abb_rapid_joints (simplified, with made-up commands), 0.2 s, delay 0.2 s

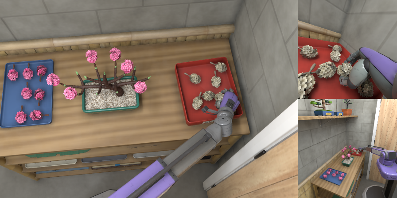R joints 73 74 193 57 -31 -48, 391 -725 780, 45 -11 -89, 46 -82 34, 40, tips 15 17 122, 24 72 123, 6 72 123, -8 28 64, -17 31 56. Torso joints 601. Base. Camera 9 -212 2053, 36 -15 -92, -39 -92 0
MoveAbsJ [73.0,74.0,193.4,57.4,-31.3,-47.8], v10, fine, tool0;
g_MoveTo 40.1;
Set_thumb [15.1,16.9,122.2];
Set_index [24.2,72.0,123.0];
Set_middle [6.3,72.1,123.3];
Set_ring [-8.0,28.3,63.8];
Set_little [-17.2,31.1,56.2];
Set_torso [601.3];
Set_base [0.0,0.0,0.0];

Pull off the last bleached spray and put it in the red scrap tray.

MoveAbsJ [73.1,73.6,195.0,57.7,-31.2,-48.4], v40, fine, tool0;
g_MoveTo 24.9;
Set_thumb [15.6,26.1,121.2];
Set_index [23.1,68.3,123.0];
Set_middle [6.2,68.2,122.4];
Set_ring [-8.2,28.5,62.5];
Set_little [-16.6,31.3,57.3];
Set_base [-0.1,-0.1,0.0];
